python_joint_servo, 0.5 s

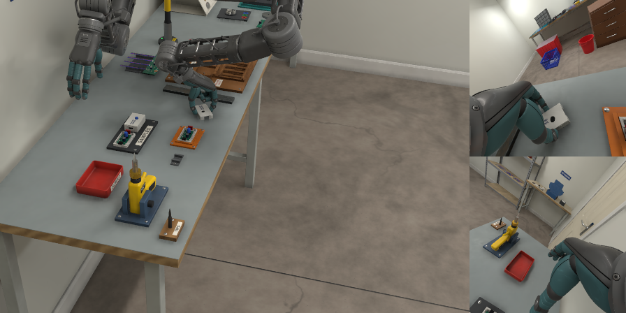R joints 35 5 -11 103 4 -100 12, 609 -184 1038, 0 0 -100, 100 0 0, 96, tips 15 -12 123, 21 106 124, 4 106 125, -13 107 122. L joints 69 10 -108 98 89 -103 -142, 290 42 817, -1 2 -100, 56 -83 -2, 24, tips 15 -19 124, 15 -72 125, 6 -44 73, -10 -40 65. Torso joints 378. Base. Camera 1992 474 1869, -80 -15 -57, -22 98 4
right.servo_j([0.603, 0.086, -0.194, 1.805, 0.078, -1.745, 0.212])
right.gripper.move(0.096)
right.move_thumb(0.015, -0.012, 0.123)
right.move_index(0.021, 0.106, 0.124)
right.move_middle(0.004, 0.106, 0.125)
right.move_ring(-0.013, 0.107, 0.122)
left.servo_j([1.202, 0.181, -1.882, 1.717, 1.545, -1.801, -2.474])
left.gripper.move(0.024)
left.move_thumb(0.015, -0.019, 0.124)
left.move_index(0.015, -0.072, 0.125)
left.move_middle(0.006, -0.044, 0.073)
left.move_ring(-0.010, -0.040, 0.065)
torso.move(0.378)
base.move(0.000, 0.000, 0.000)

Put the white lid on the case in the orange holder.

left.servo_j([1.223, 0.199, -1.847, 1.752, 1.582, -1.827, -2.439])
left.gripper.move(0.009)
left.move_thumb(0.016, -0.030, 0.122)
left.move_index(0.017, -0.061, 0.123)
left.move_middle(0.006, -0.044, 0.067)
left.move_ring(-0.010, -0.040, 0.059)
